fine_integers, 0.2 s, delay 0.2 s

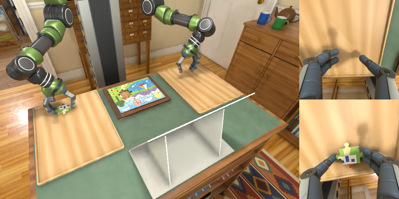R 392 -362 24, 0 -1 -100, -13 -99 1, 64, tips 0 -41 146, 12 40 147, -12 40 147. L 444 299 67, 0 0 -100, -15 -99 0, 50, tips 0 34 145, 12 -33 147, -12 -33 147. Base. Camera 1061 -284 585, -64 36 -68, 48 88 2
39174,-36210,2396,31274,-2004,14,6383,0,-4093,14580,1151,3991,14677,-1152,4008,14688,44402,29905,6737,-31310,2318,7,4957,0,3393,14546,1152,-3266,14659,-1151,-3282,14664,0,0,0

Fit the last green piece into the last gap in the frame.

39125,-36245,2367,31276,-2010,16,4663,0,-3460,14485,1151,3514,14671,-1151,3545,14682,44385,29923,6728,-31310,2317,7,4973,0,3358,14551,1151,-3312,14661,-1152,-3226,14670,3,-1,4
